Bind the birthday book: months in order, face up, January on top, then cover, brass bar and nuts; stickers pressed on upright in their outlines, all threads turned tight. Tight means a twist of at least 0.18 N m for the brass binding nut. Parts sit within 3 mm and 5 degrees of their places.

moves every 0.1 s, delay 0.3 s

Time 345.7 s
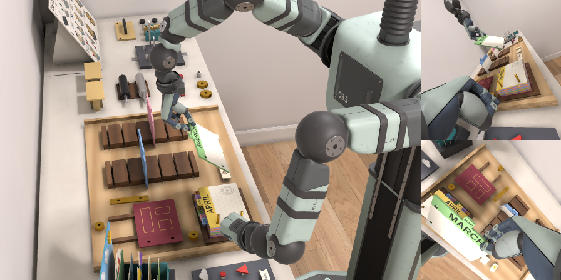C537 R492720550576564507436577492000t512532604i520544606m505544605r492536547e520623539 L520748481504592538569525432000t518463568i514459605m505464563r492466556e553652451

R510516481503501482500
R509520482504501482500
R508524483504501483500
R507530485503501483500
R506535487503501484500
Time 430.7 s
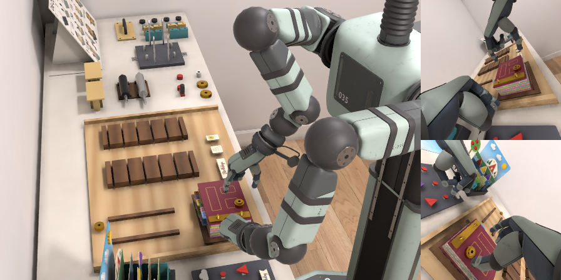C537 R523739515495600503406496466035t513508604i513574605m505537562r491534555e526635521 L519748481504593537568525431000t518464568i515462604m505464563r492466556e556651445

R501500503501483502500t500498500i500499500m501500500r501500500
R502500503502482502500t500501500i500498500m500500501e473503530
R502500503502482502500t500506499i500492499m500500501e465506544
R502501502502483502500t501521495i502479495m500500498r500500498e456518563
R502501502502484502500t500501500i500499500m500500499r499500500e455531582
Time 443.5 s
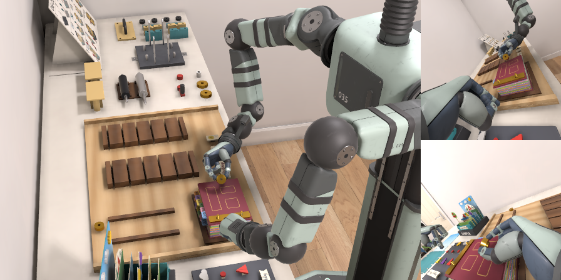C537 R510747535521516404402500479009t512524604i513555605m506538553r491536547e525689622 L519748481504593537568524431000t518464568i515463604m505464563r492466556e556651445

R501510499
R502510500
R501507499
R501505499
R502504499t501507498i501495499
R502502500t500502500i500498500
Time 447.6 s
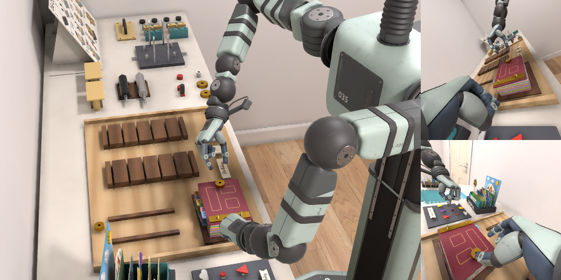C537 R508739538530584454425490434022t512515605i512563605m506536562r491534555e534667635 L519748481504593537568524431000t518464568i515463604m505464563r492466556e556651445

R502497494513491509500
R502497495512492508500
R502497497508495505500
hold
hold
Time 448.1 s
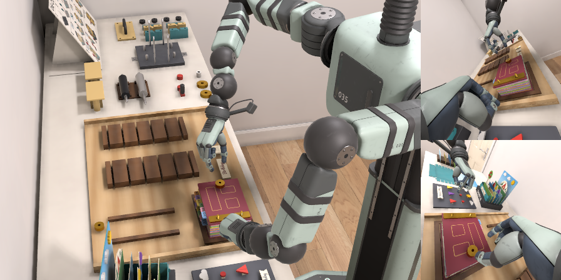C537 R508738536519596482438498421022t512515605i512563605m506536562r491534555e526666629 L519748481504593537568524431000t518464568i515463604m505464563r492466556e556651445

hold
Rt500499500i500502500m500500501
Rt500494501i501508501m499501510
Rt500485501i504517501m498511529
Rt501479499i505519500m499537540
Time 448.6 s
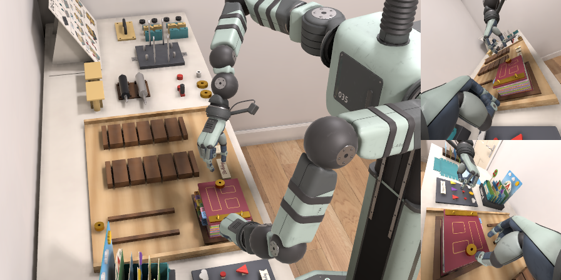C537 R508738536519597483439498421022t512515605i512564605m506536562r491534555e525666629 L519748481504593537568524431000t518464568i515462604m505464563r492466556e555651445

Rt501480498i505515499m500549533
Ri504511498m501539516
Rm502523502
Ri502503499m501511499
hold
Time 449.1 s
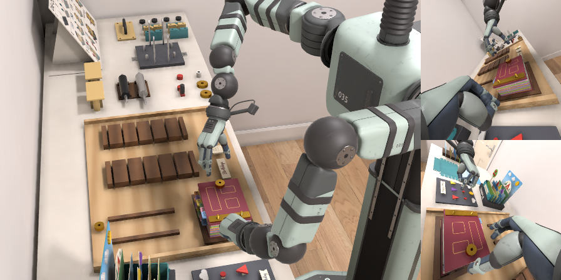C537 R508738536519597483439498421079t513491604i518586605m504579606r491534555e525666629 L519748481504593537568524431000t518464568i515463604m505464563r492466556e555651445

Ri501499500m500499500
R502500499500495501500t500504501i500496501m500493500
R502500499501487502500t500507501i500493501m500490500
R501500499501483502500t500510501i500491501m500489500
R502499498500482502500t500511500i500489500m500489500
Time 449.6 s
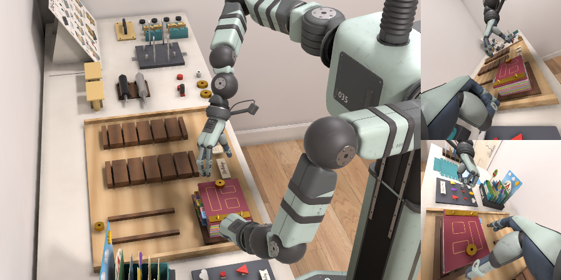C537 R509738536519597484441498419081t513490603i520587605m505586605r491534555e525666628 L519748481504593537568524431000t518464568i515463604m505464563r492466556e555651445

R502500498500482502500t499511500i500489500m500488500
R502500499501482503500t499511500i500489500m500488500
R502500499501482503500t500511500i500489500m500495500e493503492
R502500499501482502500t500506500i500496500m500495500
R503500499500482502500t500504500i500495500
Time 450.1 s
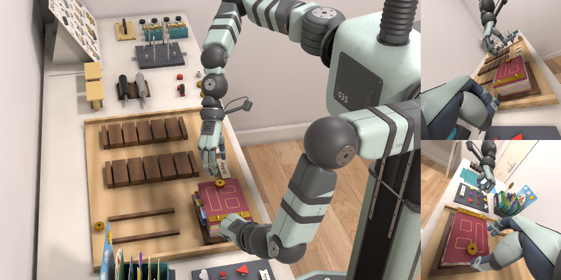C537 R509738536519598491471497404052t512506604i520572605m505569605r491534555e522665626 L519748481504593537568524431000t518464568i515463604m505464563r492466556e555651445

R502499498500482503500t500503500
R502500499501482502500t500506499i500496499m500498499
R502500499501482502500t500499500i500499500m500499500
R503500499500482502500t500501500i500499500
R503501499500482503500i500501500
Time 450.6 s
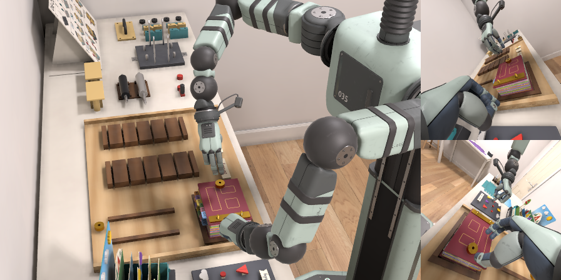C537 R509739536516599498505498400037t513514604i520564605m505564605r491534555e518666621 L519748481504593537568524431000t518464568i515463604m505464563r492466556e555651445

R502501499500482503500
R502500499499483502500
R503501499499483502500
R503502499499482502500
R502501499499482502500
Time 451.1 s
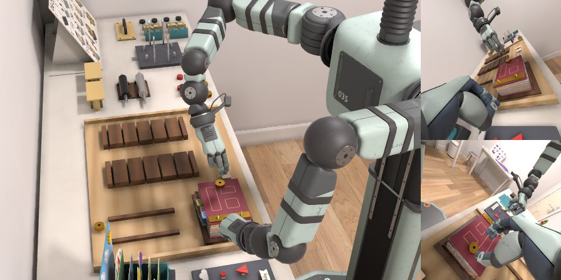C537 R510740535511599502541498409036t513515604i520564605m505563605r491534555e512665615 L519748481504593537568524431000t518464568i515463604m505464563r492466556e555651445

R502501499499482502500
R502502499498482502500
R502502500498482502500
R503501500499482502500e491499482
R503501499499482502500
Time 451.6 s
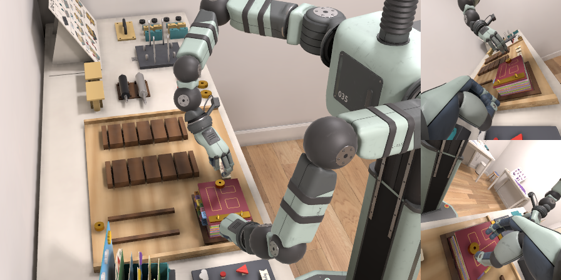C537 R510741535506600503567498426036t513515604i520564605m505563605r491534555e507663606 L519748481504593537568524431000t518464568i515463604m505464563r492466556e555651445

R503502499499482502500
R502502499499482502500
R502501499498483502500
R502501500498482502500
R502501500499487501500
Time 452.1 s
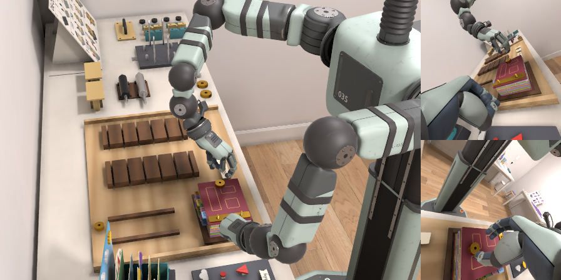C537 R510742535502600501588499453036t513515604i520564605m505563605r491534555e503661597 L519748481504593537568524431000t518464568i515463604m505464563r492466556e555651445

hold
hold
R501508501
R500517500499500501500
R500520500
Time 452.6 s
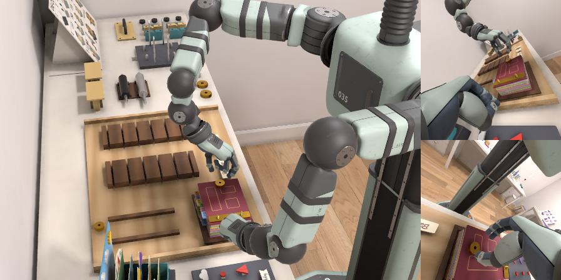C537 R510743535500600500595499470036t513515604i520564605m505563605r491534555e502659591 L519748481504593537568524431000t518464568i515463604m505464563r492466556e555651445

R501517500e499512495
R502513500e499511496
R502508500
R501504500
hold
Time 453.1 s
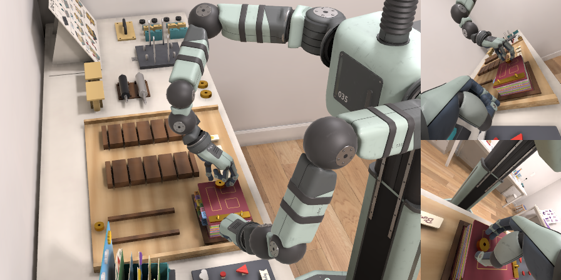C537 R510753535500600499595500470036t513515604i520564605m505563605r491534555e501665590 L519748481504593537568524431000t518464568i515463604m505464563r492466556e555651445

hold
Rt500502500i500499500m500498500
Rt500505500i500495500m500495500
Ri500492500
Rt500505500i500496500m500495500
Rt500504500i500496500m500495500
Rt500504500i500496500
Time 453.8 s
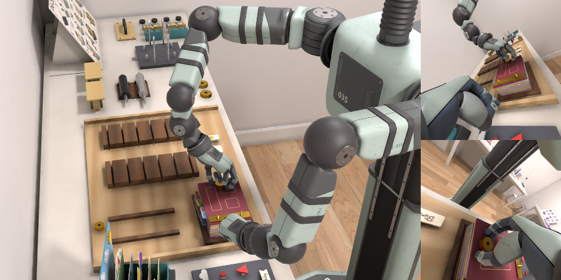C537 R510753535500600499595500470031t513517604i520561605m505561605r491534555e501665589 L519748481504593537568524431000t518464568i515463604m505464563r492466556e555651445

Rt500504500m500497500
Rt501512497i499496499m500495498r500500499
Rt502520493i499493497m500491496r500500497
Rt501517494i499494498
Rt501518494i499491498m499488496
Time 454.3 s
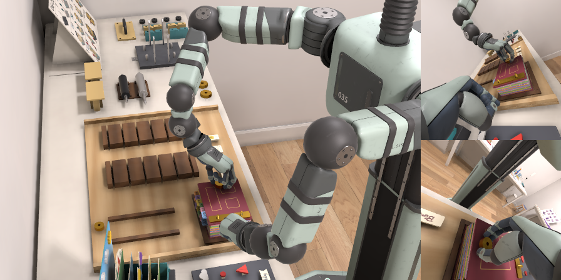C537 R510753535500600499595500470021t513522605i520555605m505556605r491534555e501665589 L519748481504593537568524431000t518464568i515463604m505464563r492466556e555651445

Rr500500498
Rt500516495r500500498
Rt499515495i499494498m500490496r500500498
Rt499512497i499496499m501492497r500500498
R501498499t498509498i499498499m501494498r500500498
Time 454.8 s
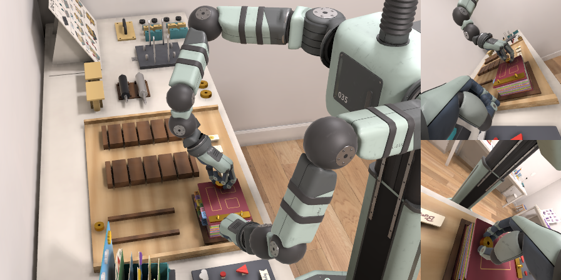C537 R510753535500600499595500470016t514525604i520553605m504555605r491534552e501665589 L519748481504593537568524431000t518464568i515463604m505464563r492466556e555651445

R502491497t498508498i500498499r500501498
R505483494t498507498i500499499m500495498r500501498
R509481485t499507498
R513484476t499506499r500501499
R516490470t499508498m500494497r500501499
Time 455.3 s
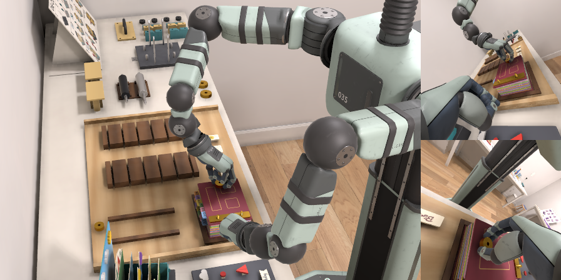C537 R511750534500600499595500470018t513524604i520553605m505555606r491535549e501663590 L519748481504593537568524431000t518464568i515463604m505464563r492466556e555651445

R516496468t500510497i499498500m500493497
R516499467t500511497e497508474
R516499468t500512497i500497500m500492498e499508474
R516500472i500496499m500491497e499508476
R514499476
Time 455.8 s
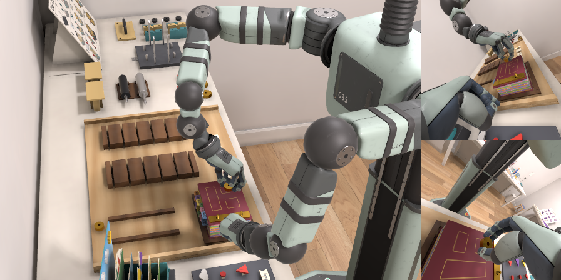C537 R518745518500600499595500470018t513524604i519553605m505555605r491536547e499664579 L519748481504593537568524431000t518464568i515463604m505464563r492466556e555651445

R508499486t499509498i499497499m500492497
R503499495t499508498i499499500m500494498
Rt499507498
Rt499506498
Ri500499500m500495498
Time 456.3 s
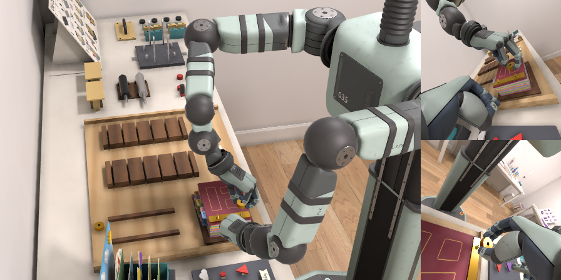C537 R523745508500600499595500470018t513524604i520553605m505555606r491536547e499666571 L519748481504593537568524431000t518464568i515463604m505464563r492466556e555651445

Rt500505499r500500501
Rt500506499m500494498
R501500501
hold
hold
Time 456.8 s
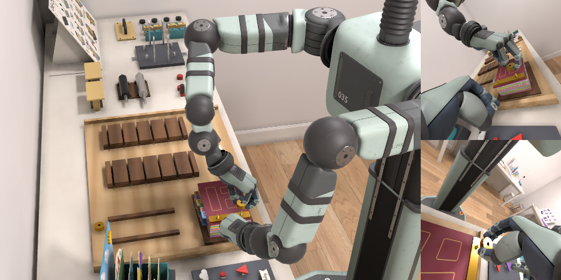C537 R523745508500600499595500470019t512523604i520553605m506555606r491536547e499666571 L519748481504593537568524431000t518464568i515463604m505464563r492466556e555651445

hold
R501504500t500505499i500501500m499495498r500499501 L496499509503504502500
R502508500 L489498518507509504500
R501508500500500499500 L485498523508512505500
R501505501t500504499m500496498r500500501 L483497526509513506500
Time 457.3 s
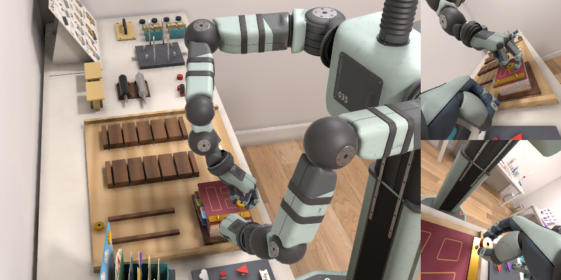C537 R523746508500600499595500470019t512523604i520553605m506555606r491536548e499666571 L518748482504592539566527430000t518464568i515463604m505464563r492466556e555652445

R501504501 L483497528510514507500
R501504501i500499500r500500501 L483498528510514507500
R502504500t499505499 L484499527510512506500
R502505500t499506499m500495499 L485501526509511506500
R501503500i500499499r500500499 L489507521505507504500
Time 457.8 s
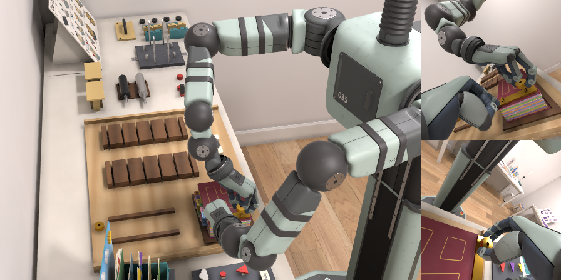C537 R523750508501600499595499470019t513523604i520554605m505555605r491535550e499668570 L509747497506585553544545422000t518464568i515463604m505464563r492466556e554669447

Ri500498499 L494513518502503502500
Rt499507498m500494498 L498513513
Rt499508498r500501499 L500511507
Rt500508498m500493498r500501499 L501510502
L502509500
